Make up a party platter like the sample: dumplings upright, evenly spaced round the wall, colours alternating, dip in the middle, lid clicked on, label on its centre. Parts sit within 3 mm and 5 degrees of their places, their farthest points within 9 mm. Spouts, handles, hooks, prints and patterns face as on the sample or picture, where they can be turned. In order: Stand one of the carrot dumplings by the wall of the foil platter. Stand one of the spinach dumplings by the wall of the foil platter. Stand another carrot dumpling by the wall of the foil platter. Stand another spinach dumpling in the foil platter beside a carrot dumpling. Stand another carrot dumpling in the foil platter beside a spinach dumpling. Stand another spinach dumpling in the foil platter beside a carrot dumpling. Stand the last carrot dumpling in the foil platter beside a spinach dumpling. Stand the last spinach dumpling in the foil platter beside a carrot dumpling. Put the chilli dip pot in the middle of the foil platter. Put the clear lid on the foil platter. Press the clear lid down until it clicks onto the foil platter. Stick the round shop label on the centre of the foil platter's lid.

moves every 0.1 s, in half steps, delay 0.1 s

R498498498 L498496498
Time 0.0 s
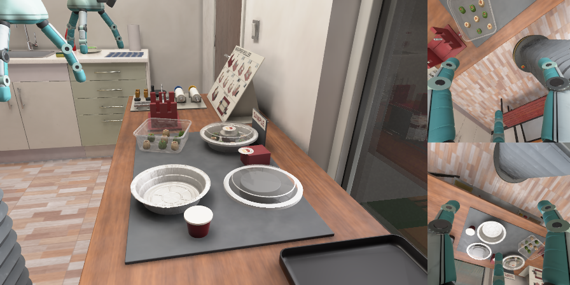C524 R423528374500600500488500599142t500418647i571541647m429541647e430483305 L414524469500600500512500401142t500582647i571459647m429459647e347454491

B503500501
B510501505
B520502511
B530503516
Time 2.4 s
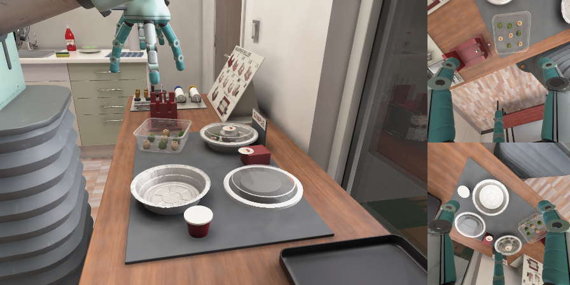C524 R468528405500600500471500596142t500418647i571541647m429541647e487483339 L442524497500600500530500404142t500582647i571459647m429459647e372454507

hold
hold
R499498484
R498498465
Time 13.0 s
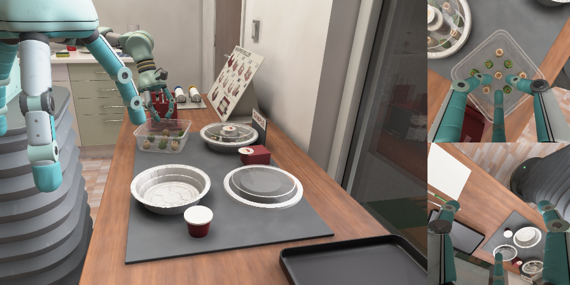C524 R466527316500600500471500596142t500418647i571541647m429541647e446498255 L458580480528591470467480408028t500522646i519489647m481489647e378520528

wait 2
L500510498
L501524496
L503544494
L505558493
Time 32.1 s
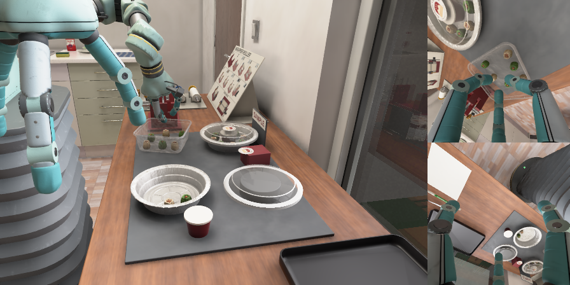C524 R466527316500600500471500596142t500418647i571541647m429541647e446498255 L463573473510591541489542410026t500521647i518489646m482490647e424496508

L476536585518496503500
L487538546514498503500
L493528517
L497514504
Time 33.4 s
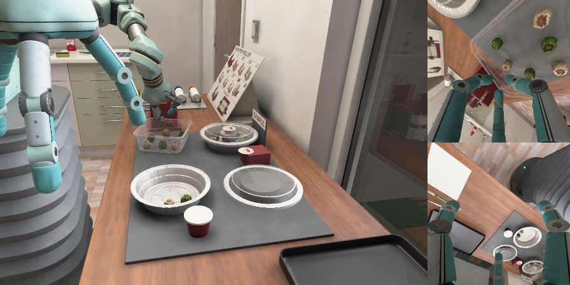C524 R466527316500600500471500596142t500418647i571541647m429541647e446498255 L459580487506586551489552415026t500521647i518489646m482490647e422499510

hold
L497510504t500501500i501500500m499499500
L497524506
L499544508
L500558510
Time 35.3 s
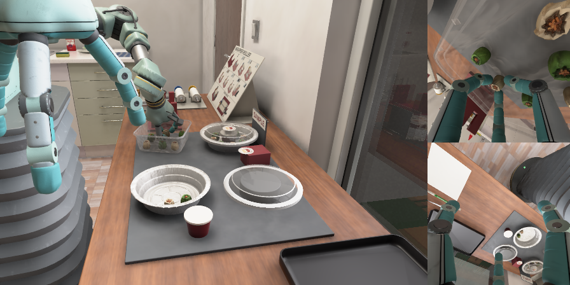C524 R466527316500600500471500596142t500418647i571541647m429541647e446498255 L459598490506586551489552415022t500519645i516491645m483491645e423510510

Lt500499500
hold
L496490499t500499500
L496476497t500498500i498501499m502501499
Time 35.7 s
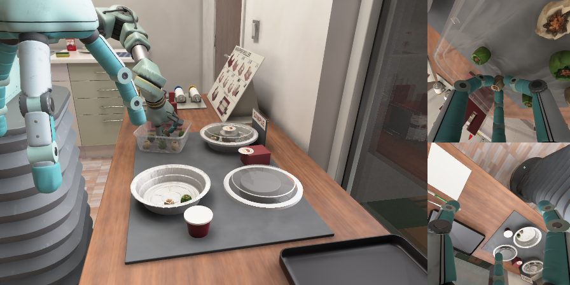C524 R466527316500600500471500596142t500418647i571541647m429541647e446498255 L459597490506586551489552415020t500518645i515491646m484491646e423510510

L497460495
L498442491
L496432489
L496426487
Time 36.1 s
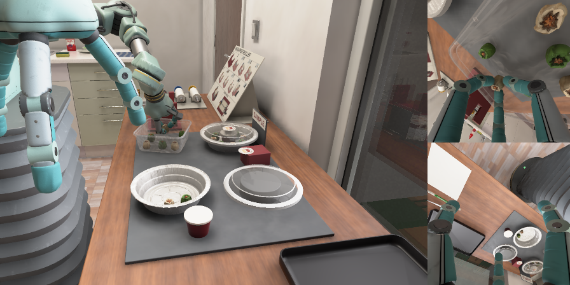C524 R466527316500600500471500596142t500418647i571541647m429541647e446498255 L459589488507586551489552415019t500517646i515491645m485491645e423505510

L498422477500498500500
L504416456
L512424425500496500500
L521448388500496500500e577476427
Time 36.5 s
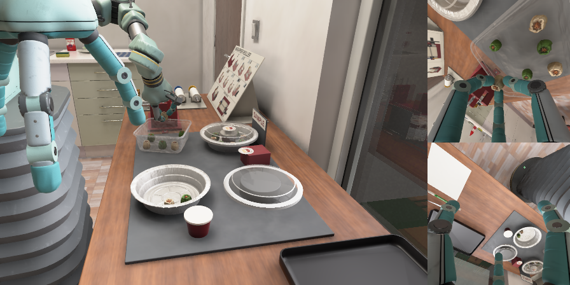C524 R465527316500600500471500596142t500418647i571541647m429541647e446498255 L460578484506586551490552415019t500517646i515491645m485491645e423498509

L528474363500494500500e600502401
L532490349500490500500
L533496345500488500500
L533498347500488500500
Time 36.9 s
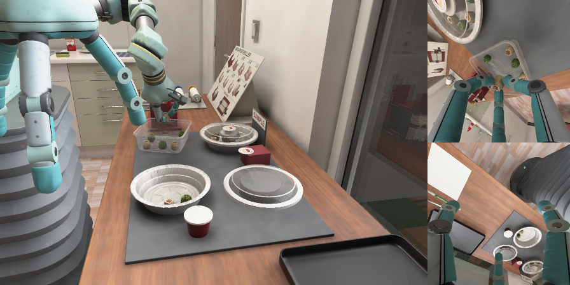C524 R466527316500600500471500596142t500418647i571541647m429541647e446497255 L466573458503586552494552415019t500517646i515491645m485491645e442496489

L533498347498488500500
L533498347498488500500
L531500347498488500500e558526356
L531500347500492500500e546524354
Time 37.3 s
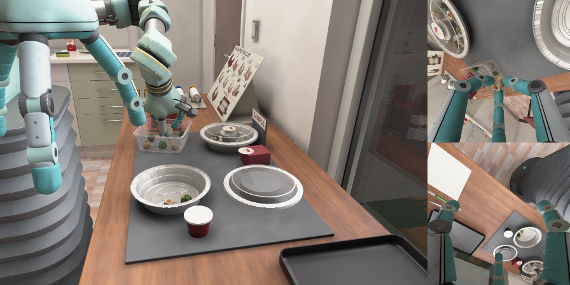C524 R466527316500600500471500596142t500418647i571541647m429541647e446497255 L471573435500586552500552414019t500517646i515491645m485491645e452498471

L528516363500494500500e534532364
L523546388500496500500e524550384
L514562425e515562419
L507560461498498498500e509558455
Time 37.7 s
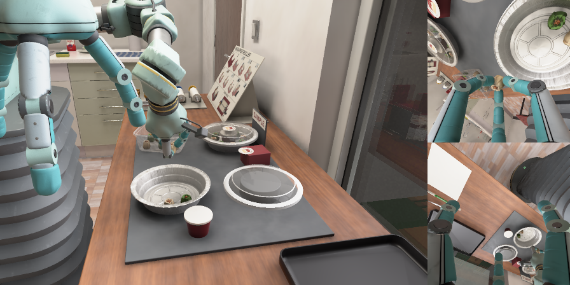C524 R466528316500600500471500596142t500418647i571541647m429541647e446498256 L476578412497585552503552415019t500517646i515491645m485491645e459503448

L501542486e504540480
L498524498e501522492
L498508502
hold
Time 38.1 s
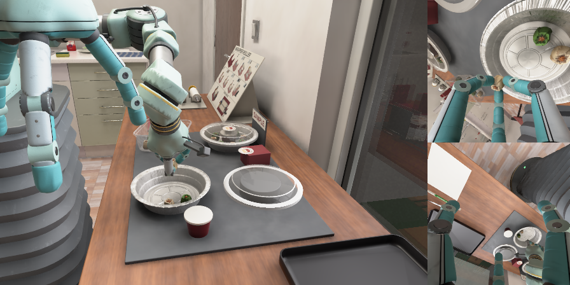C524 R466527316500600500471500596142t500418647i571541647m429541647e446497255 L477585409498586551504552414019t500517646i515491645m485491645e460511443

hold
hold
hold
hold
hold
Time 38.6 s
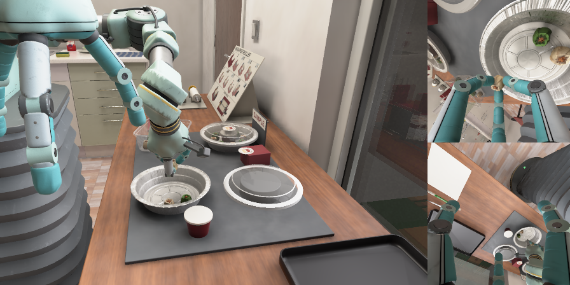C524 R466527316500600500471500596142t500418647i571541647m429541647e446497255 L477585409498586551504551414019t500517646i515491645m485491645e460511443

L497496504
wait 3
L497512504
L497528506
L497550507
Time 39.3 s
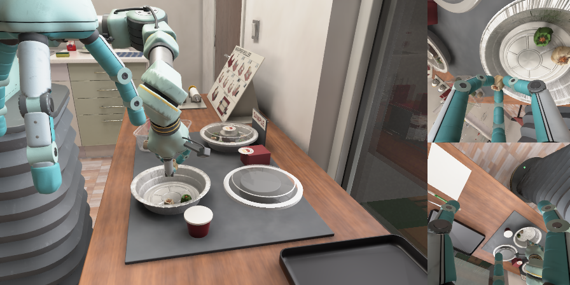C524 R466527316500600500471500596142t500418647i571541647m429541647e446497255 L477587410498586551504551414019t500517646i515491645m485491645e460512443

L496560509
L497556507
L497540506
L497522504
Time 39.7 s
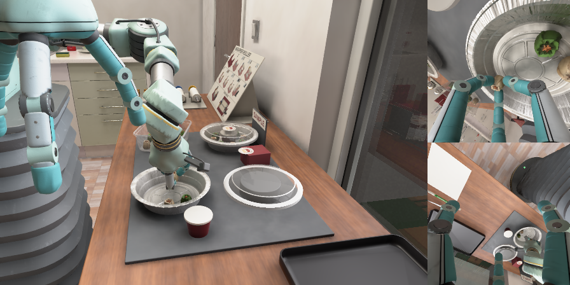C524 R466527316500600500471500596142t500418647i571541647m429541647e446497255 L477595411498586551504552414019t500517646i515491645m485491645e460517443

hold
hold
hold
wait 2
Lt500501500i500500501m500500501
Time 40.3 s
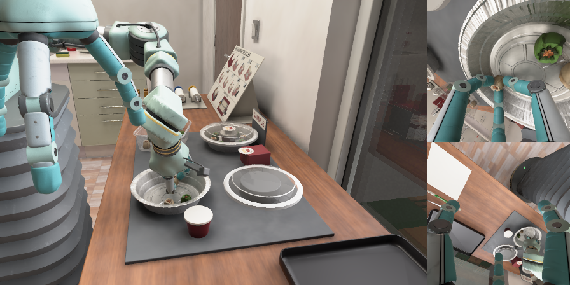C524 R466527316500600500471500596142t500418647i571541647m429541647e446497255 L477598411498586551504551414019t500517646i515491645m485491645e459520443

L496490499t500503501i502499501m498499501
L496478497t500503501i503499501m497498501
L498456491i502499501
L499434486
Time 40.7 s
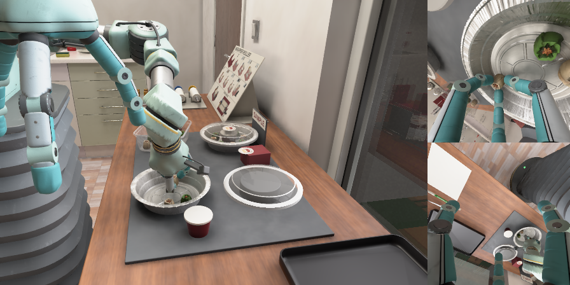C524 R466527316500600500471500596142t500418647i571541647m429541647e446497255 L477595410498586551504551414024t500520647i517490646m483490646e460517443

L499414482498498500500e501446494
L497400483494494499500
L490402512486490497500
L481418559481486494500
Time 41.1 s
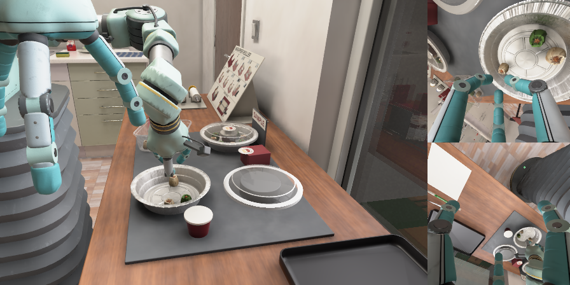C524 R466528316500600500471500596142t500418647i571541647m429541647e446497255 L476580408497587549506549413025t500520647i518490647m482490647e460507444

L472444605471478494500
L467468630461470493500e443518703
L466484638450460495500e418552719
L468494636442452497500
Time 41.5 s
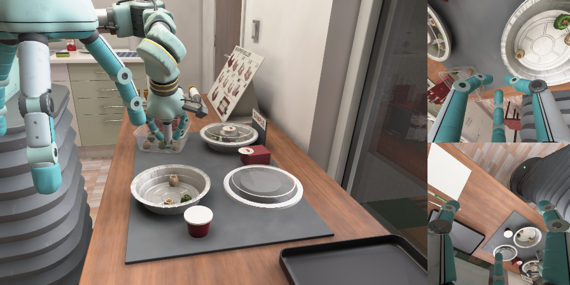C524 R466527316500600500471500596142t500418647i571541647m429541647e446497256 L473573423495594532519533407025t500520647i518490647m482489647e455505466

L469496635437444500500
L469498633434442506500
L468498636437446509500
L467498640447454512500
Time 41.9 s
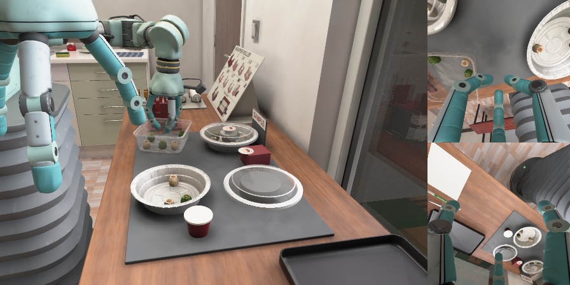C524 R466527316500600500471500596142t500418647i571541647m429541647e446497255 L468573444490599493548499412025t500520647i518490647m482489647e434518501

L468508638457462512500
L470522627468472510500
L476534597476480508500
L485538558485486505500
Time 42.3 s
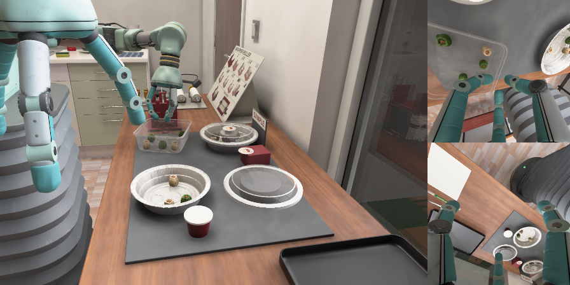C524 R465527316500600500471500596142t500418647i571541647m429541647e446497255 L462575466488594467566482427025t500520647i518490647m482489647e409525518

L493532527
hold
hold
L496500499500500500500
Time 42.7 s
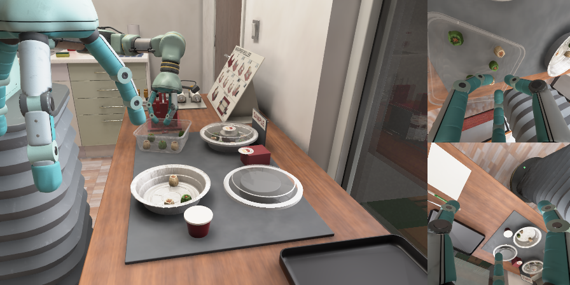C524 R466527316500600500471500596142t500418647i571541647m429541647e446497255 L461580471488591461570480431025t500520647i518490647m482489647e403528520

L496498499
hold
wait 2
L498498498
L499498496
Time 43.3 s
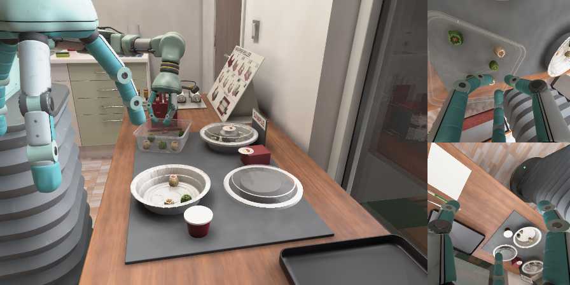C524 R466527316500600500471500596142t500418647i571541647m429541647e446497255 L461580471488591461570480431025t500520647i518490647m482489647e402528520

hold
hold
hold
L498508498t500502500i501499500m499500500
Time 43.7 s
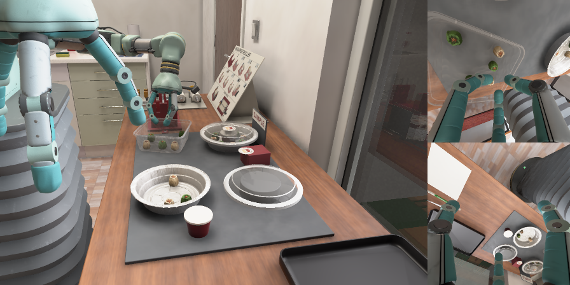C524 R466527316500600500471500596142t500418647i571541647m429541647e446497255 L461580471488591461570480431025t500520647i518490647m482489647e403528520

L497522495
L495544493
L494560491
L494568489
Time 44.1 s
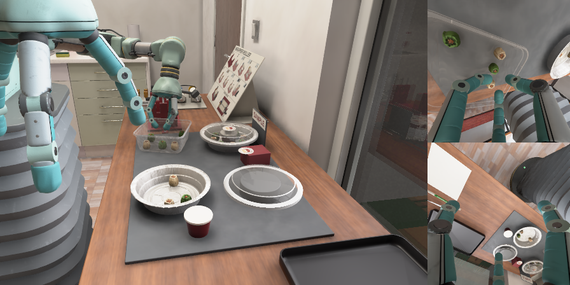C524 R466527316500600500471500596142t500418647i571541647m429541647e446497255 L461585470488591461570480431028t500522647i519489647m481489647e403530520

L496566489
L496552491
L497536495
L496518497
